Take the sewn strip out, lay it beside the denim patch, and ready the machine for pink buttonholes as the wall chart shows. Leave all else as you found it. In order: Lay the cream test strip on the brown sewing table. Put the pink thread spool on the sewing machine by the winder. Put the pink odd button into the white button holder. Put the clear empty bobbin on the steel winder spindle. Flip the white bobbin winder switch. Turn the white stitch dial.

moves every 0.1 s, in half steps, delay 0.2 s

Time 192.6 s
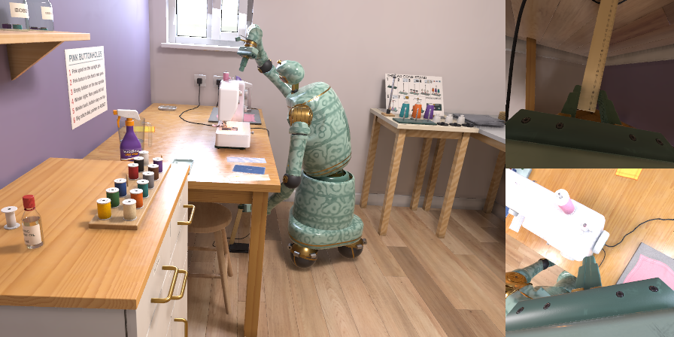C519 R487549791470591471431500572000e522546860 L498748782443535575418485445033e559672709

hold
hold
hold
hold
hold
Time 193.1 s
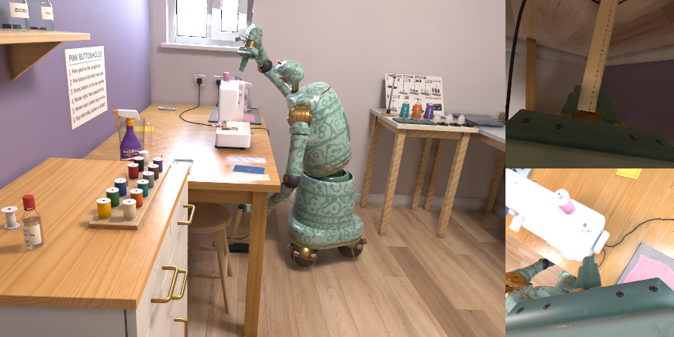C519 R487549791470591471431500572000e522546860 L498748782443535575418485445033e559672709

hold
hold
hold
hold
hold
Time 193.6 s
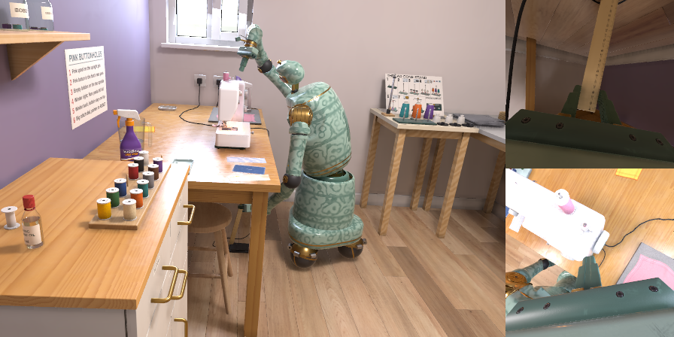C519 R487549791470591471431500572000e522546860 L498748782443535575418485445033e559672709

hold
hold
hold
hold
hold
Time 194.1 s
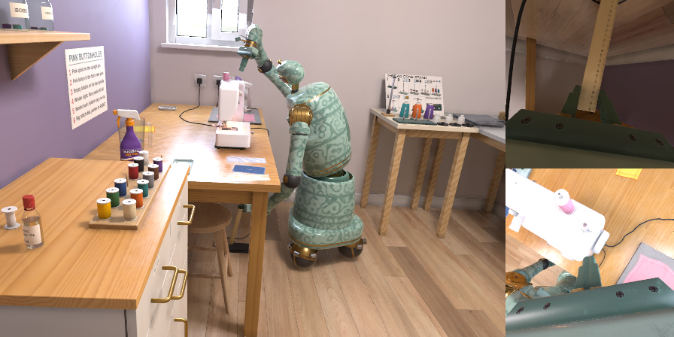C519 R487549791470591471431500572000e522546860 L498748782443535575418485445033e559672709

hold
hold
hold
hold
hold
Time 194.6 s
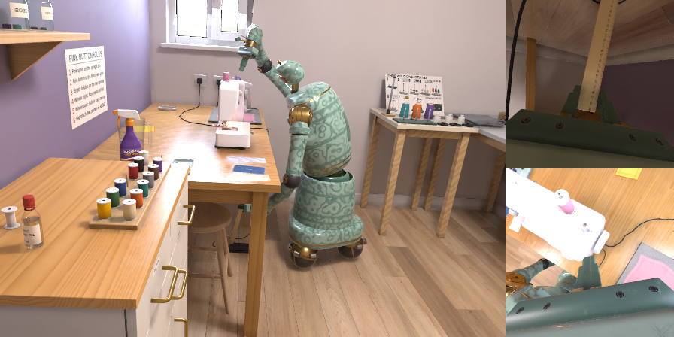C519 R487549791470591471431500572000e522546860 L498748782443535575418485445033e559672709

hold
hold
hold
hold
hold
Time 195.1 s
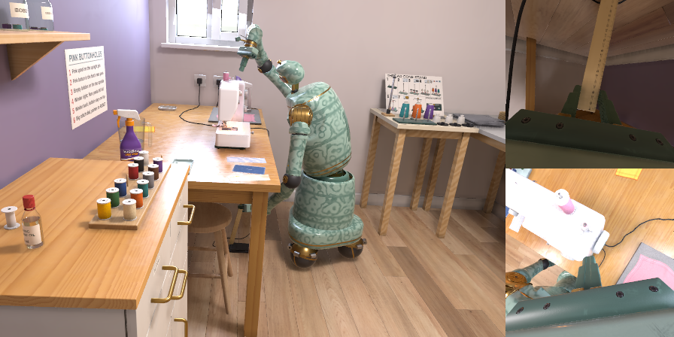C519 R487549791470591471431500572000e522546860 L498748782443535575418485445033e559672709

hold
hold
hold
hold
hold
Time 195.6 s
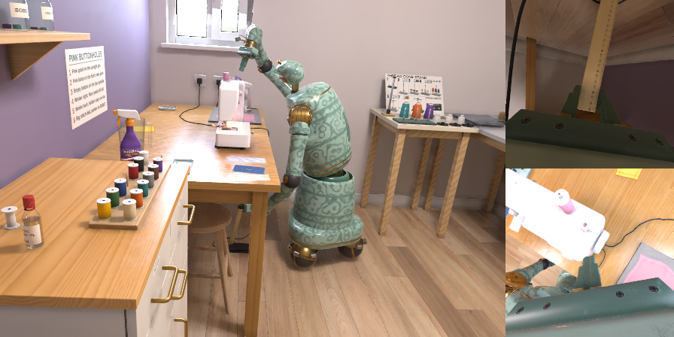C519 R487549791470591471431500572000e522546860 L498748782443535575418485445033e559672709

hold
hold
hold
hold
hold
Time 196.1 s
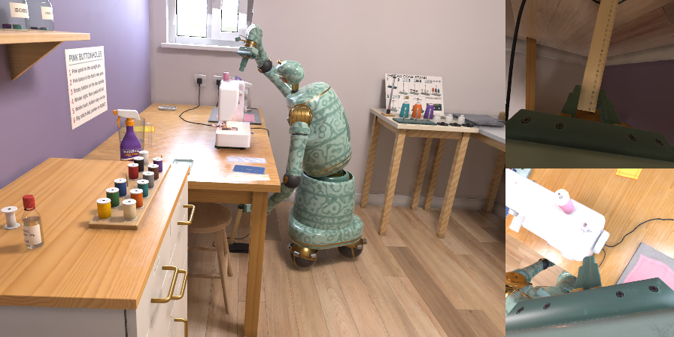C519 R487549791470591471431500572000e522546860 L498748782443534575418485445033e559672709

hold
hold
hold
hold
hold
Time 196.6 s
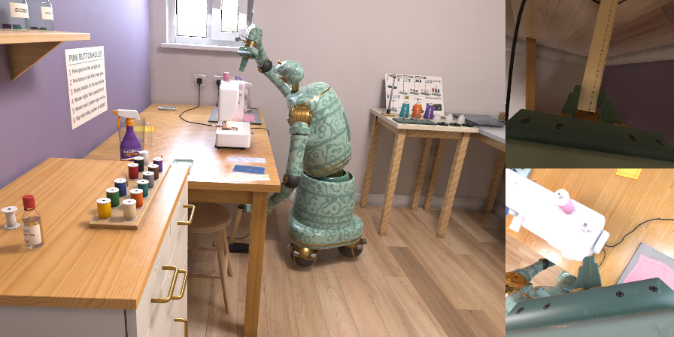C519 R487549791470591471431500572000e522546860 L498748782443534575418485445033e559672709

hold
hold
hold
hold
hold
